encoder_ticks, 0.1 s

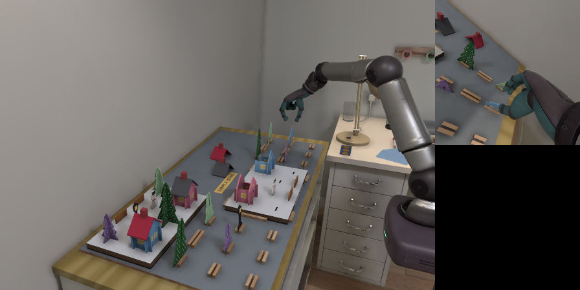R joints 38 37 -18 65 45 60 -67, 546 -395 146, 1 -1 -100, 100 0 1, 31, tips 15 24 125, 24 70 125, 7 69 126, -10 40 66, -22 39 60. Torso joints 542. Base. Camera 282 1044 631, 36 -85 -39, -92 -39 0
2479,2469,1848,2787,2565,2729,1288,31,15,24,125,24,70,125,7,69,126,-10,40,66,-22,39,60,542,0,0,2048

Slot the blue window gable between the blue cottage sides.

2514,2527,1857,2742,2577,2735,1264,31,15,23,124,23,69,125,7,70,126,-10,40,66,-21,39,60,542,0,0,2048
